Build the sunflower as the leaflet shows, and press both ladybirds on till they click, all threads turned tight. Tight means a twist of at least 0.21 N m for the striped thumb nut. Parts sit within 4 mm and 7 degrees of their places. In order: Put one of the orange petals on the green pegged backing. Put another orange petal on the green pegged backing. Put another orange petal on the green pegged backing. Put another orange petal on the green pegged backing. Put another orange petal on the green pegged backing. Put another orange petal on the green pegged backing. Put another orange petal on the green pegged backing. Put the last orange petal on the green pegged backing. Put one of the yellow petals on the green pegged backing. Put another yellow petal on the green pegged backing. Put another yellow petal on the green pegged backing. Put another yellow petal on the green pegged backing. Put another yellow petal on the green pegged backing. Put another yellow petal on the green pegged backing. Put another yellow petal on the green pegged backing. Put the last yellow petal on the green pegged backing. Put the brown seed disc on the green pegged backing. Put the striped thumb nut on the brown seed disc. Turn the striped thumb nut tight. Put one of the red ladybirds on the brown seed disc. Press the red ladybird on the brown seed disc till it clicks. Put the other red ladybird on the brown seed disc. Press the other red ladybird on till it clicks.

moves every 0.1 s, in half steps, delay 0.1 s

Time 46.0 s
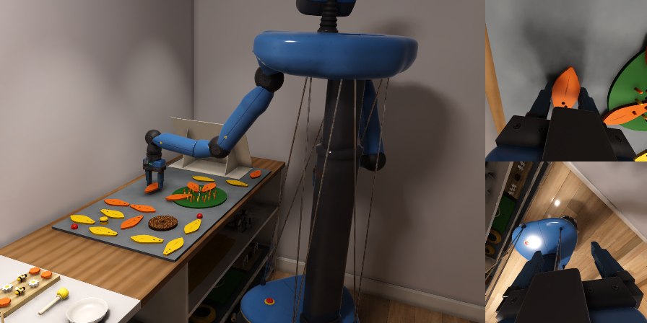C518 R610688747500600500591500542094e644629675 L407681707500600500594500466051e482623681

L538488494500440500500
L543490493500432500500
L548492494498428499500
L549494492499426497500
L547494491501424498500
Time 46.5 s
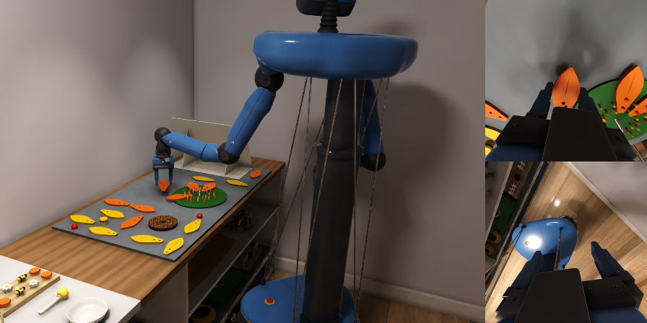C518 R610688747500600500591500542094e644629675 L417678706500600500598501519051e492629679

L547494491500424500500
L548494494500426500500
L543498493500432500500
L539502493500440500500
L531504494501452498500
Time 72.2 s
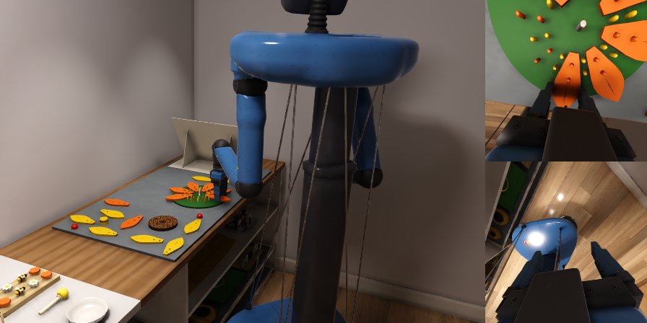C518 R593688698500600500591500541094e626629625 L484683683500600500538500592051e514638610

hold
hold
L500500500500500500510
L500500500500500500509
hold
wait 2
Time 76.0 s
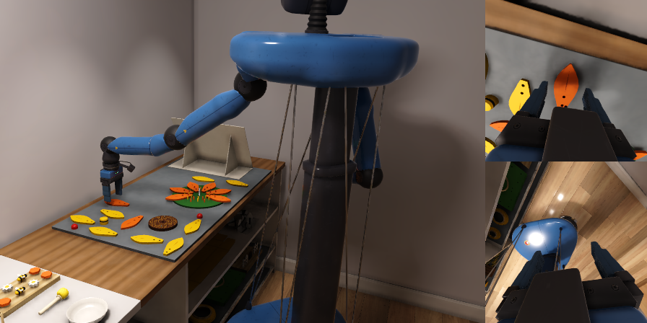C518 R593688698500600500591500541094e626629625 L370680668500600500532500595070e443603641

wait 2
L503512499500498500500
L503524499
L502524501
L500520500500500500471
L500512500
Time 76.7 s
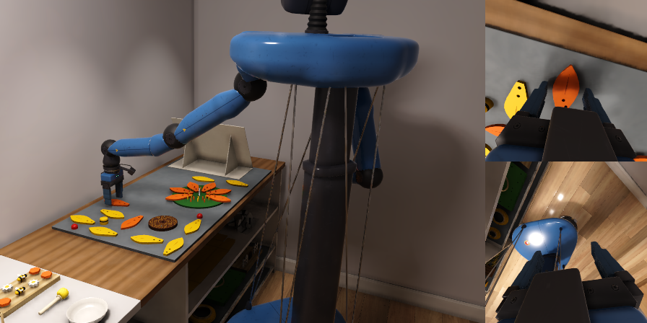C518 R593688698500600500591500541094e626629625 L371684668500600500531500595070e442601642

hold
hold
hold
hold
L501498498
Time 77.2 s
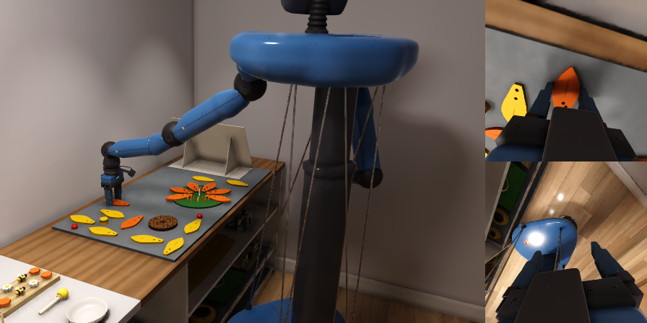C518 R593688698500600500591500541094e626629625 L371686668500600500531500595051e441600642

L501486498
L503476499500498500500
L519476501500488500500
L543482500500478500500
L568484500500464500500
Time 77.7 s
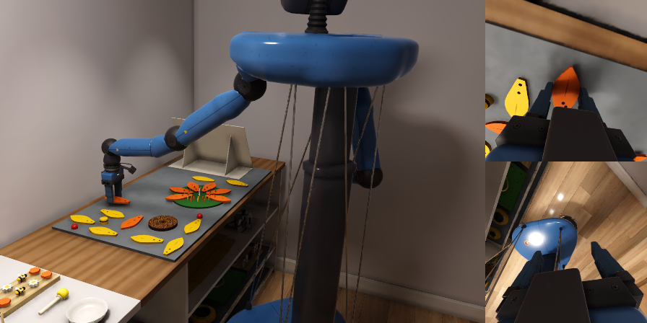C518 R592688698500600500591500541094e626629625 L372682668500600500527500596051e446606641

L587486501500454500500
L601490501500446500500
L608494501499442497500
L611494501499440497500
L611496501500438500500
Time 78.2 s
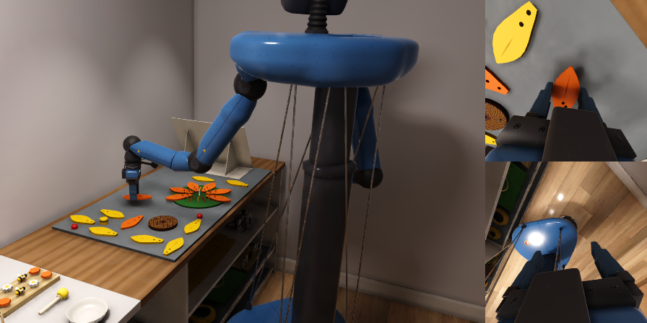C518 R593688698500600500591500541094e626629625 L396678668499600500484500599051e469626636

L611496501500438500500
L611496501501440498500
L611496501499440497500
L611498501499440497500
L601500501501444498500
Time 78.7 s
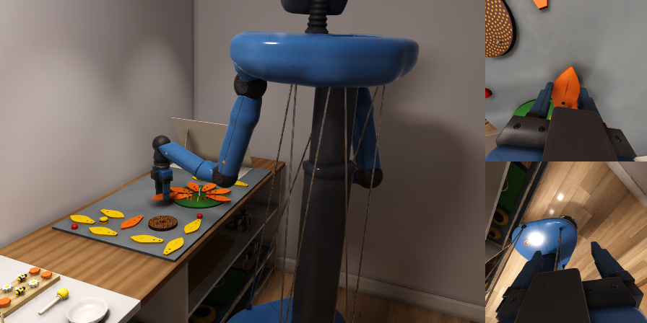C518 R593688698500600500591500541094e626629625 L426677668499600500433500574051e493635628

L589502500500450500500
L569506501500462500500
L550508501501474498500
L530508501501484498500
L514504500500490500500
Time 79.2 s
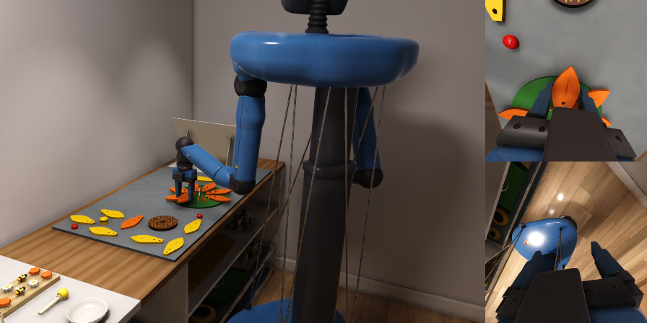C518 R593688698500600500591500541094e626629625 L448678668500600500409500541051e508638619

L504502501
hold
hold
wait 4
L500502500
L500506500
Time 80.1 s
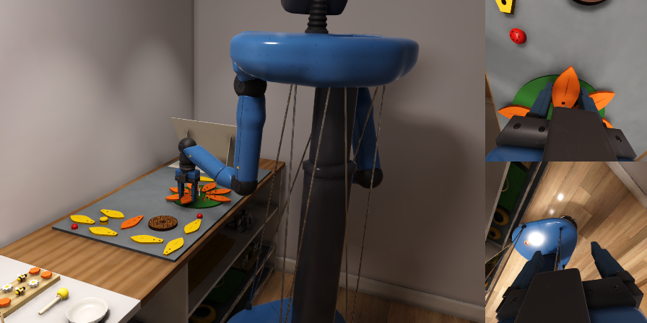C518 R593688698500600500591500541094e626629625 L450679669500600500407500537051e509638618

L501510498500502500500
L501512498
L500514500
L500516500
L500512500
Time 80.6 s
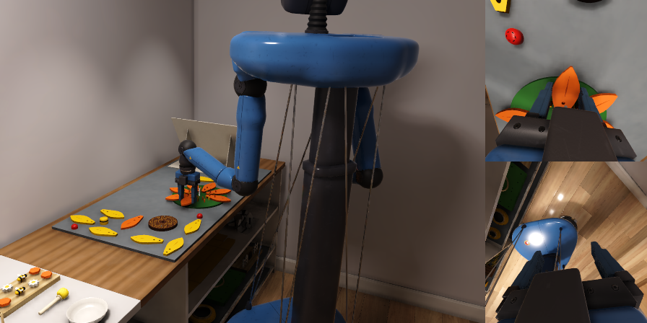C518 R593688698500600500591500541094e626629625 L450682668500600500407500538051e510638618

L500508500
hold
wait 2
L500500500500500500510
L500500500500500500509
hold
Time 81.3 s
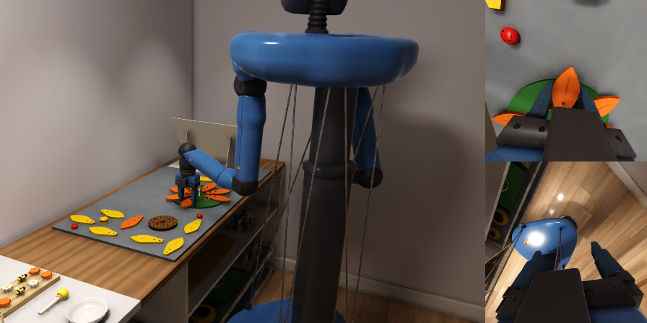C518 R593688698500600500591500541094e626629625 L450684668500600500407500538051e510638618

hold
L500490500
L500476500
L493472493
L479482478
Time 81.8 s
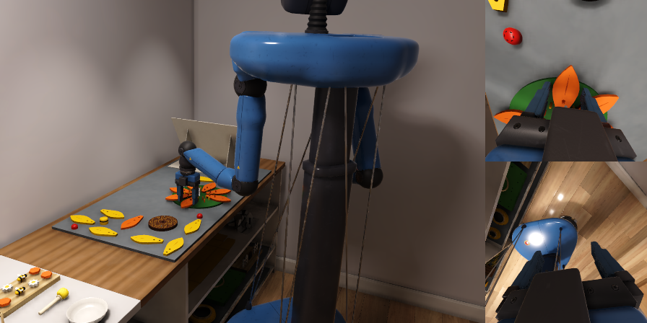C518 R593688698500600500591500541094e626629625 L450681669500600500407500538060e510638618

L459492460498500499510
L443496445498502499500
L431498434
L424500427500502500500
L419500423500504500500
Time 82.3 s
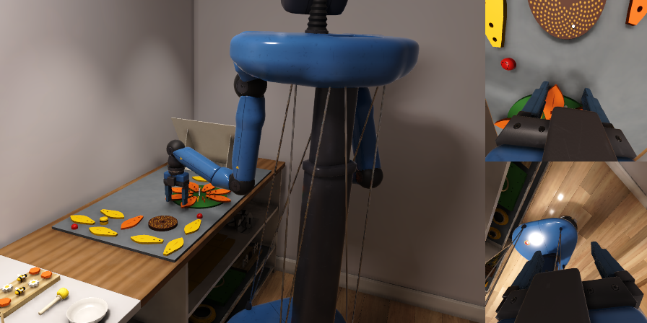C518 R593688698500600500591500541094e626629625 L438679657500600500408500539070e506638620

L419500420
L420500422499502502500
L420500422499502502500
L423502425500504500500
L428502432
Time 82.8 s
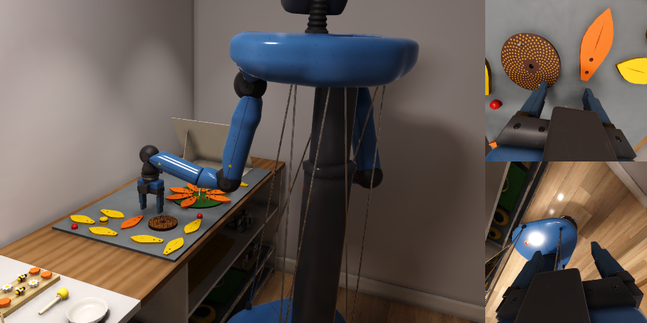C518 R593688698500600500591500541094e626629625 L416679635501600500409500541070e492636620

L442504443499502502500
L456504458
L472504474
L484502484
L493502493
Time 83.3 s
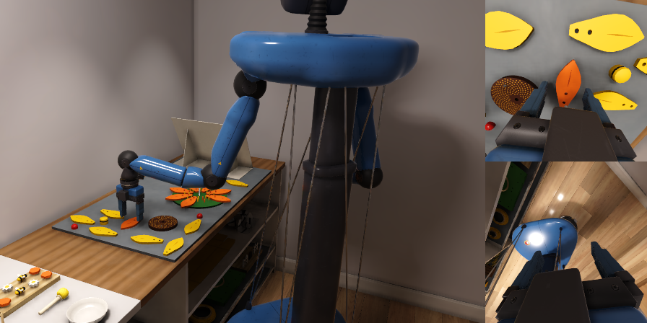C518 R592688698500600500591500541094e626629625 L401680621501600500410500543070e480633618

hold
L500500500
hold
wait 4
L499512502
L499522502
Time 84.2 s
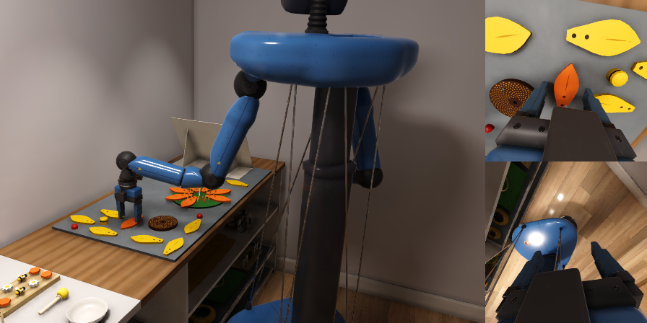C518 R593688698500600500591500541094e626629625 L400680620500600500410500543070e479632618

L501524503
L500522500500502500471
L500512500
L500502500
hold
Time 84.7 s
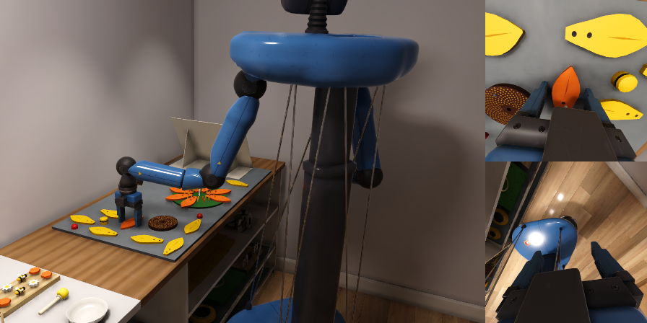C518 R592688698500600500591500541094e626629625 L400686621501600500410500543070e480632618

hold
hold
L500500500
hold
L500498500
L500486500
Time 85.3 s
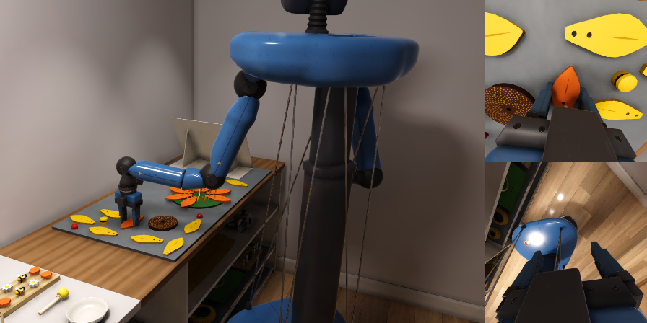C518 R593688698500600500591500541094e626629625 L400686621500600500410500543051e480632618

L502474501500498500500
L517472511500494500500
L536476525500488500500
L558478539500480500500
L576480552500474500500
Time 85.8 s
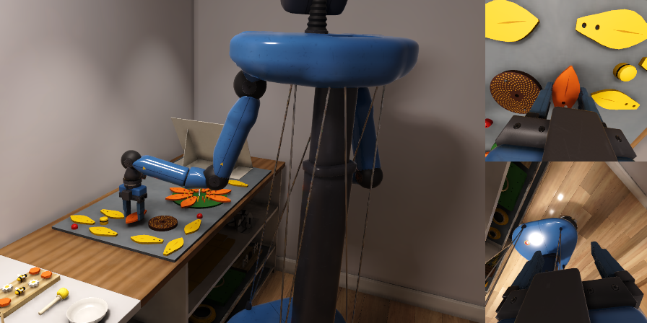C518 R592688698500600500591500541094e626629625 L404680623500600500408500539051e483634619

L588486560500470500500
L594492564501468498500
L598494566501466498500
L598496566501466498500
L598496566501466498500
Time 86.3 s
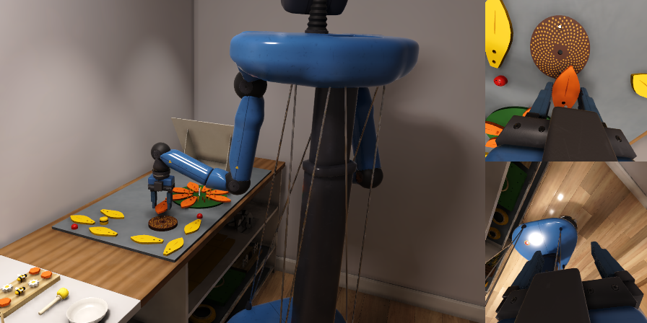C518 R593688698500600500591500541094e626629625 L430676642500600500400500508051e503638619

L596496568501466498500
L596496568501466498500
L595498567501466498500
L588502562501470498500
L578506556501474498500
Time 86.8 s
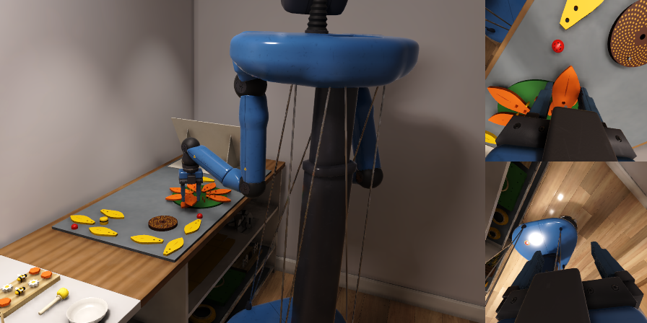C518 R593688698500600500591500541094e626629625 L457675660500600499403500476051e517638613

L560512543501478498500
L542514531503484499500
L526512518500492500500
L513506509500496500500
L504502505
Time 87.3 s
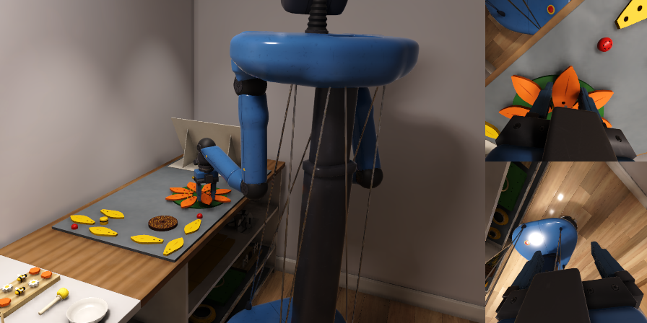C518 R593688698500600500591500541094e626629625 L469678668500600500407500462051e518637608

hold
hold
L500500500
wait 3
L500502500
L500506500
L500512500
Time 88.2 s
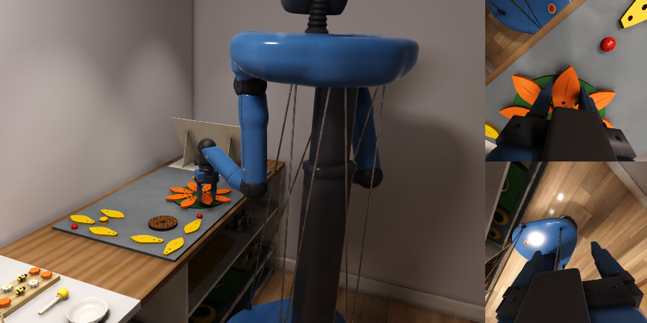C518 R593688698500600500591500541094e626629625 L470679669500600500408500462051e518637608

L500514500
L500514500
L500514500
L500512500
L500508500
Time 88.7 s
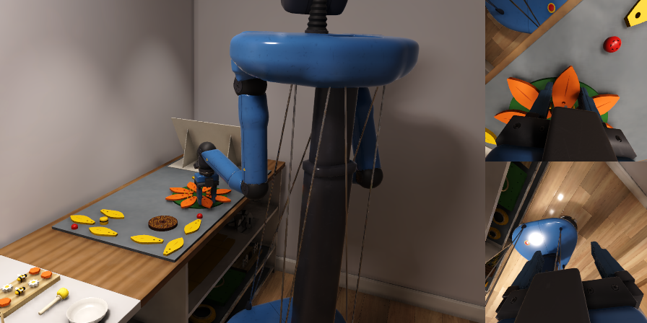C518 R593688698500600500591500541094e626629625 L470683669500600500408500462051e519637607

L500504500
hold
hold
L500500500500500500510
L500500500500500500509
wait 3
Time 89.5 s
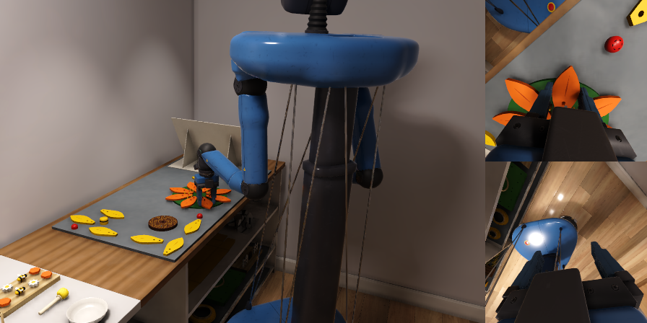C518 R593688698500600500591500541094e626629625 L470684669500600500408500462051e519637607

hold
L500496500
L500484500
L497472498
L477474491500496500500
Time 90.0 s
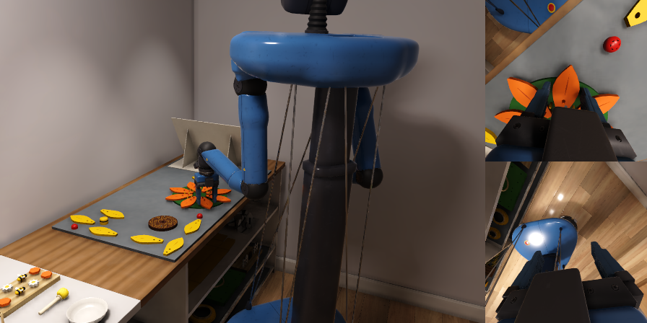C518 R593688698500600500591500541094e626629625 L470681669500600500408500462060e519637607

L452482485500490500510
L425488475500482500500
L403492468500478500500
L386496461500476500500
L378498458499474502500
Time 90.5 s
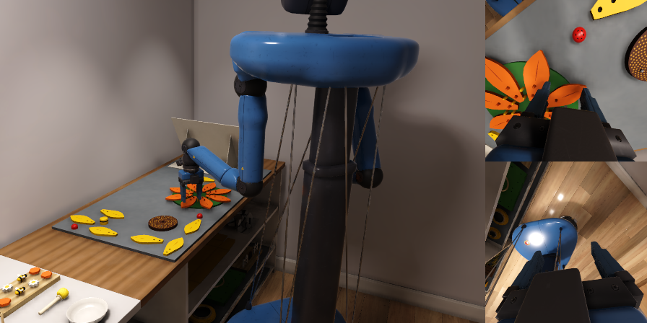C518 R593688698500600500591500541094e626629625 L454678664500600501413501451060e514638614

L374500458499474502500
L374500458499474502500
L375500456499474502500
L374500458499472502500
L374500458499472502500
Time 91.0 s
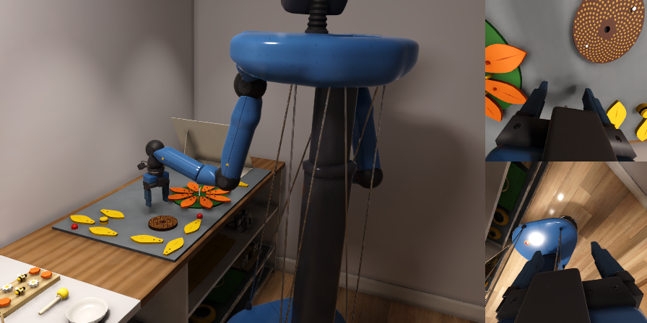C518 R593688698500600500591500541094e626629625 L417678651500600501429501429070e493636624

L374502458499474502500
L386504461499476502500
L399506467499478502500
L420508475501484503500
L445508482501488503500
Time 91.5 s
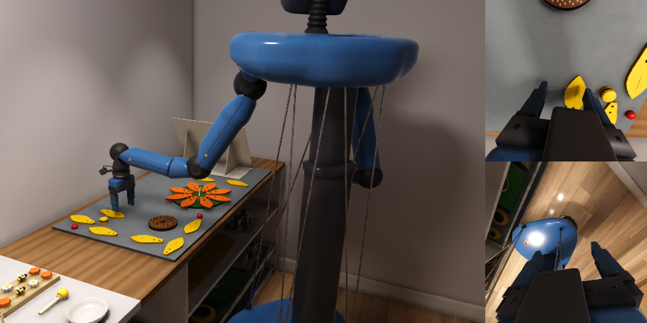C518 R592688698500600500591500541094e626629625 L389679641501600500446500416070e467626626

L468506490500492500500
L483504496500496500500
L491502499
hold
hold
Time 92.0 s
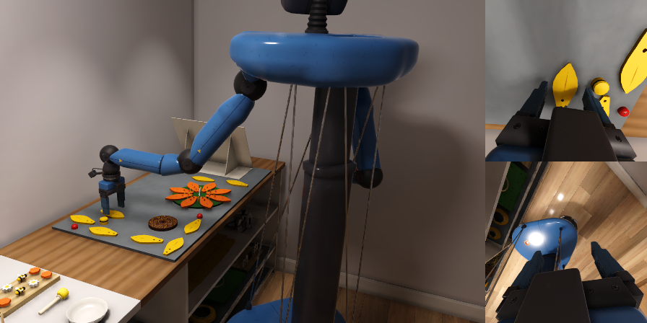C518 R593688698500600500591500541094e626629625 L380680638500600501452501412070e459621625

hold
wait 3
L502512501499498502500
L502522501499496502500
L502524501
L502520501500500500471
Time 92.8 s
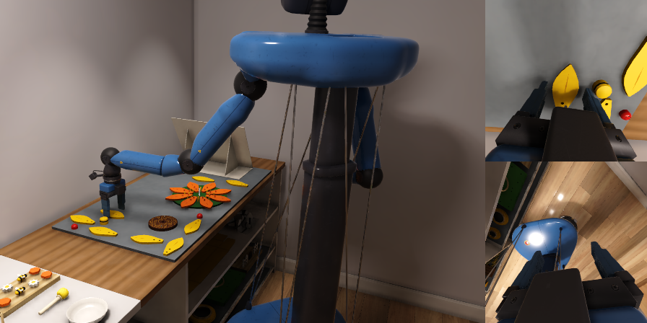C518 R593688698500600500591500541094e626629625 L380683638500600500453500412070e459621625

L500512500
L500504500
hold
hold
hold
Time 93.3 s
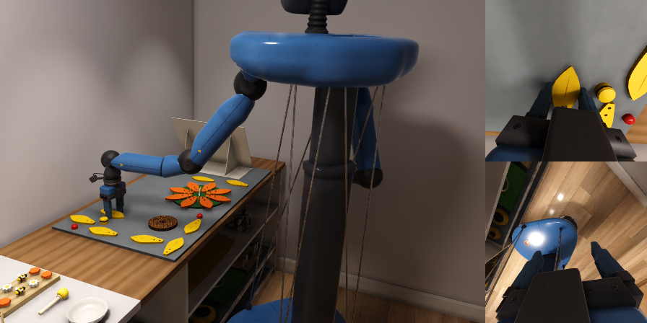C518 R593688698500600500591500541094e626629625 L380686638500600500453500412051e459621625

L500496500
L500486500
L503476502500502500500
L516474508500514500500
L534480518500528500500
